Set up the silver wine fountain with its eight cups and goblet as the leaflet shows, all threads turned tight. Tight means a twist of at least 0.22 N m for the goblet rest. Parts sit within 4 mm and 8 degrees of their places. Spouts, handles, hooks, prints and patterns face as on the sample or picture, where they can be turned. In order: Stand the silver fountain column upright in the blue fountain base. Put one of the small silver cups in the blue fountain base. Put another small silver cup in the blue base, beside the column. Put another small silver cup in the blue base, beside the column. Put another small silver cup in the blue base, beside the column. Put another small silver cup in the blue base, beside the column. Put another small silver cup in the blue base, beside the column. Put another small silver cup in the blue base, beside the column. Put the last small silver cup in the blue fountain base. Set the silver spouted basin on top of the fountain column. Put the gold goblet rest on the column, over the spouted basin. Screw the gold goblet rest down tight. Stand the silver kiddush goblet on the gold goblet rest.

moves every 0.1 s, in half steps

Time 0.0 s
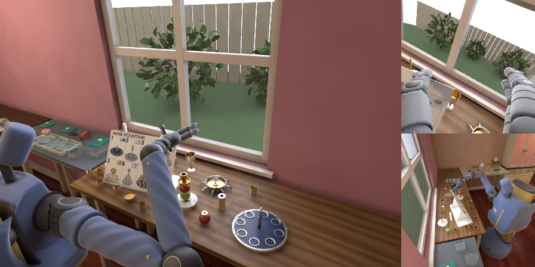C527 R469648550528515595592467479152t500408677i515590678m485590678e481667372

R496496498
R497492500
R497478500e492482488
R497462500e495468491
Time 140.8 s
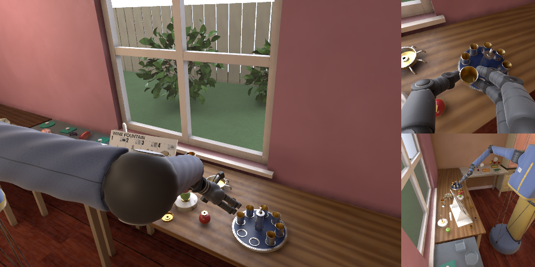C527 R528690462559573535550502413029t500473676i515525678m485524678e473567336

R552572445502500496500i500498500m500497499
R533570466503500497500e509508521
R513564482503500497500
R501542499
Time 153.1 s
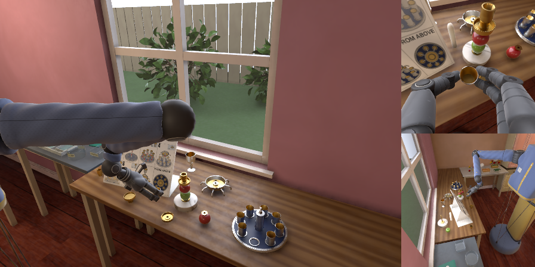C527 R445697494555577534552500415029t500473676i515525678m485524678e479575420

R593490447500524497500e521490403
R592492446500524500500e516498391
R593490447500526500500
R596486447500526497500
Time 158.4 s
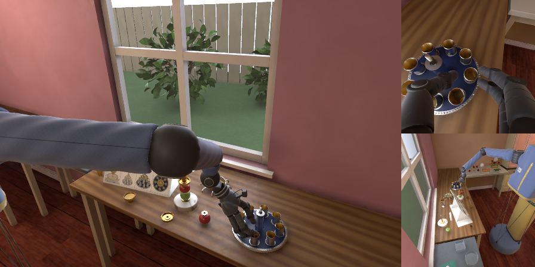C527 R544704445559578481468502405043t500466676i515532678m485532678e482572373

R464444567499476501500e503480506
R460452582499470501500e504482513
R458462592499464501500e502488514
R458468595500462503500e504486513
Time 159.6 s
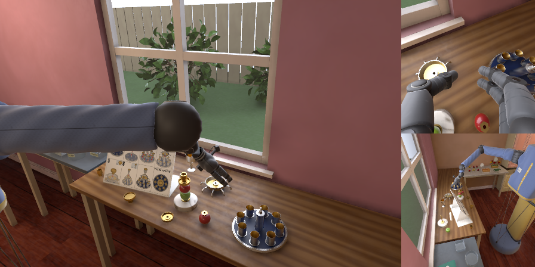C527 R520684506553581527546500411043t500466676i515532678m485532678e483563385

R461480598500462503500
R462488597500462503500
R466502595500462503500
R469522587500466503500
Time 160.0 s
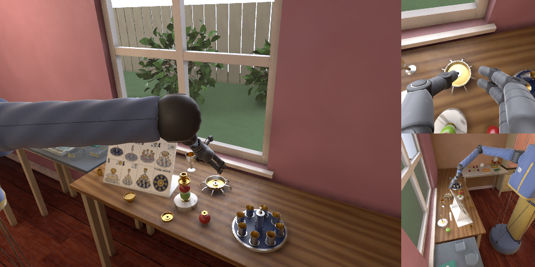C527 R512684527542582538568500426043t500466676i515532678m485532678e483563395

R480538563500476500500
R489542538501486499500
R497532514
R499518501
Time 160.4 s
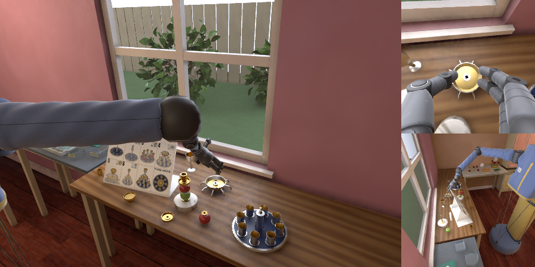C527 R511692535539582542574499433043t500466676i515532678m485532678e482567402

R499506499
Re500500508
hold
hold
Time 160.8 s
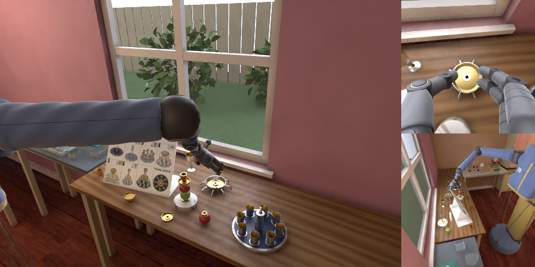C527 R511693535539582542574500433043t500466676i515532678m485532678e482566403

hold
R497510500499496501500t500496500i500504500m500504500
R499522501499492501500t500487500i500513500m500513500
R500530503500492500500t500480500i500521500m500520500
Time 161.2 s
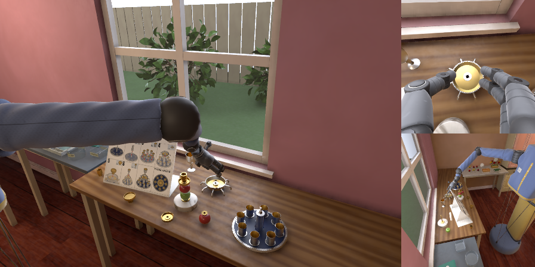C527 R511695535537582543576500435052t500462677i515536678m485536678e482567404

R503530503t500475500i500526500m500525500
R501532501501498501500t500473500i500527500m500527500
R500532503501498501500t500480500i500520499m500521500
R500532503
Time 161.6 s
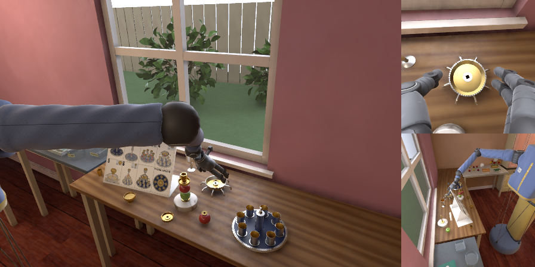C527 R512704536536582544577501437116t500430677i515568678m485569678e482571405

R500532503
R500532503i500502500
R501534504
R500540503
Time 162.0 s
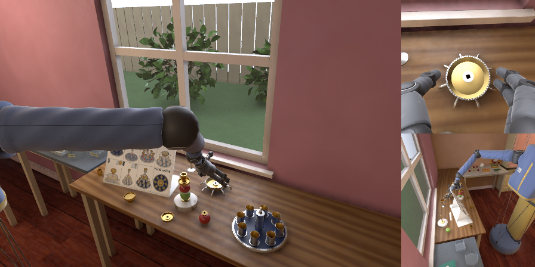C527 R512712537536582544577501437121t500428677i515572678m485571678e481576408

R501540504
R499530501
R499516501
R500504500
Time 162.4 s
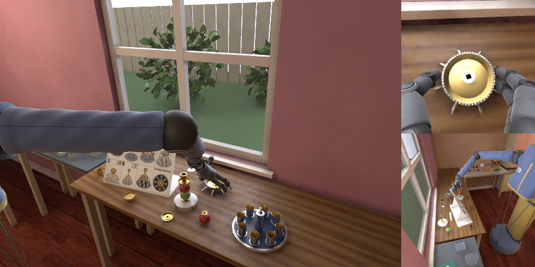C527 R513718538536582544577501436121t500428677i515572678m485571678e480580411

hold
R496498498
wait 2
Rt500509500i500492500m500492500
Rt500513500i500488500m500488500
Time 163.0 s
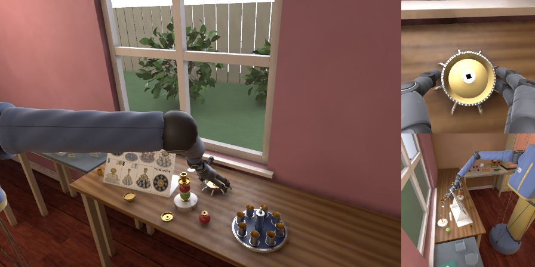C527 R513718538536582544577501437119t500429677i515570678m485570678e480580411

Ri500488500m500488500
Ri500489500m500489500
Rt500492500i500501500m500495500
Ri500501500m500495500
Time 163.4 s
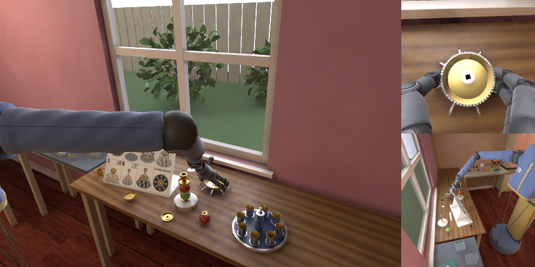C527 R513718537536582544577501437102t500435677i515561678m485558678e480580411

Rt500499500i500498500m500499500
Rt500508500i500493500m500495500
Rt500514500i500489500m500492500
Rt500512500i500490500m500491500
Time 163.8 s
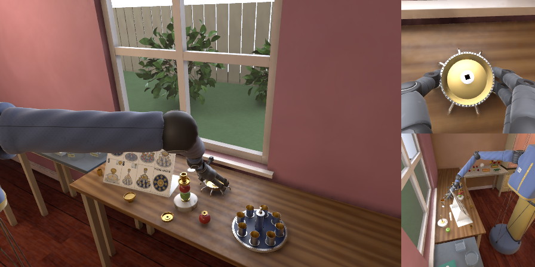C527 R513718537536582544577501437100t500435677i515560678m485556678e480580412

Rt500512500i500489500m500491500
Rm500491500
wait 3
R499478499
R503458494
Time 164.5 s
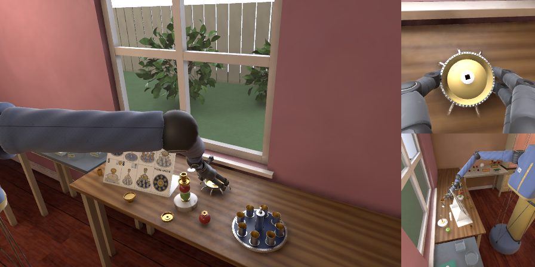C527 R513716537536582544577501437099t500436676i515560678m485556678e480579411

R517436483500508500500
R532426470500516500500e506468475
R548428455499524499500e506468472
R562436444499530499500e504478475
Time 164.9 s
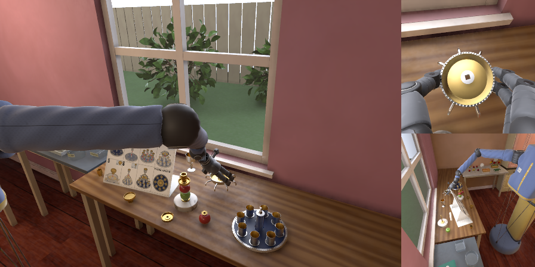C527 R521703530541582539569500427099t500436676i515560678m485556678e482572404

R570448440500532500500e502484476
R572452437500532500500
R572456437499534499500
R574456435497536500500
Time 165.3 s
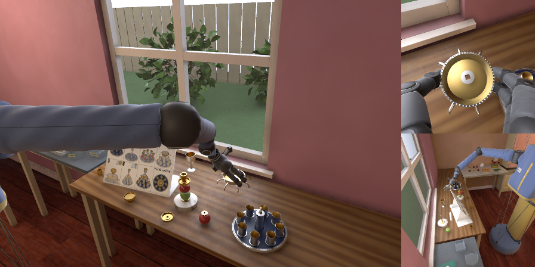C527 R537694516549582528550500413099t500436676i515560678m485556678e483568397

R572458437497534500500
R572458434499534499500
R574460433499536499500
R571460433499536499500e501494504
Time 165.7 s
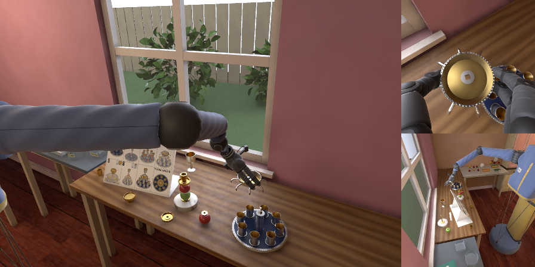C527 R553687502554583515527500404099t500436676i515560678m485556678e483567394

R567460431499534499500e500490506
R564462425499532499500
R550470419499530499500
R532482415499526499500
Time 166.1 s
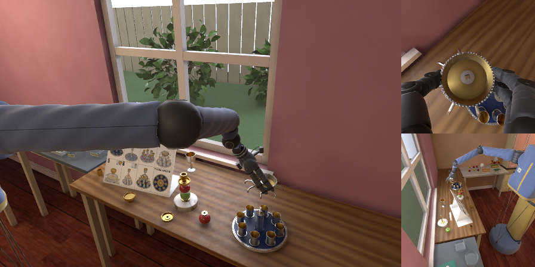C527 R565681486556583502505500400099t500436676i515560678m485556678e483564391

R509492425499518499500
R492498445
R484500466500504500500
R486498483
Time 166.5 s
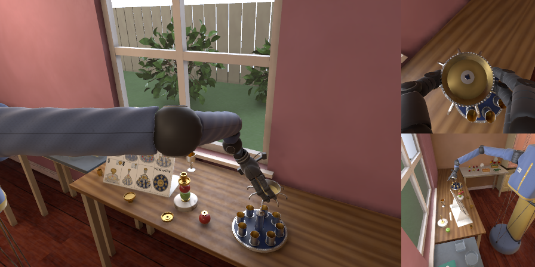C527 R565681475556583499498500400099t500436676i515560678m485556678e483565383

R492496494
R494496497
R496496498
hold
hold
